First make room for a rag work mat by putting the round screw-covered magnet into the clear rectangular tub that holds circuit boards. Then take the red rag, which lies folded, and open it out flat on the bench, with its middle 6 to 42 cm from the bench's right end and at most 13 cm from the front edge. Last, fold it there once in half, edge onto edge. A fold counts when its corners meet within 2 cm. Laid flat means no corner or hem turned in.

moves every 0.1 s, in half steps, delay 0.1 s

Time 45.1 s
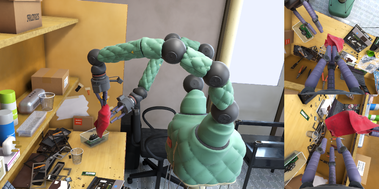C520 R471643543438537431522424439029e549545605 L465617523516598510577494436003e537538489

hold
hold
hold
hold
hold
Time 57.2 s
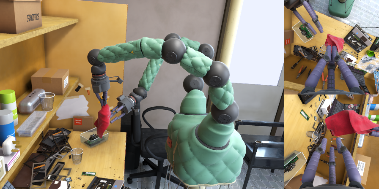C520 R471643543438537431522424439029e549545605 L465617523516598510577494436003e537538489

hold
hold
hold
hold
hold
R499498496507498507497
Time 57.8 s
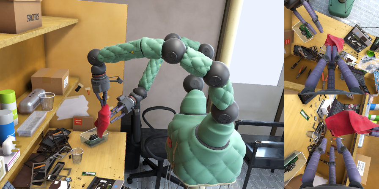C520 R471643543438537431522424439029e549545605 L465617523516598510577494436003e537538489

R496500491513494517496
R487502481524486533500
R480506474534480547500
R477508469542476557497e485534481
R476508467544476559500e471530482
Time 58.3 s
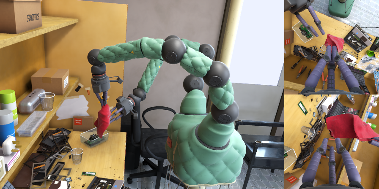C520 R468644540437535431541439432024e549548603 L465617523516598510577494436003e537538489

R475508469539480552500e466526484
R475508469531484542500
R475510469519488528500
R477510471512494514500e460520485
R479510472
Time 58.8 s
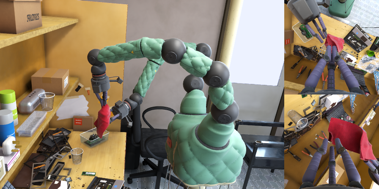C520 R462646533435531430564472428024e544553600 L465617523516598510577494436003e537538489

R482508476502500502476
R489504484
hold
hold
hold
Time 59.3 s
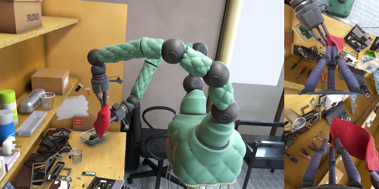C520 R459648530435531431564474428022e539556598 L465617523516598510577494436003e537538489

hold
R502498498
hold
hold
hold
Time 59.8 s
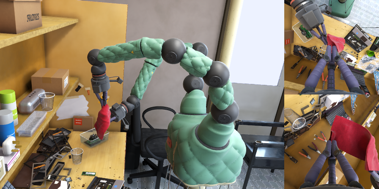C520 R459648530435531431564474428002e539556598 L465617523516598510577494436003e537538489

hold
hold
hold
hold
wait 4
R503496507504496501500 L500502498500508500500
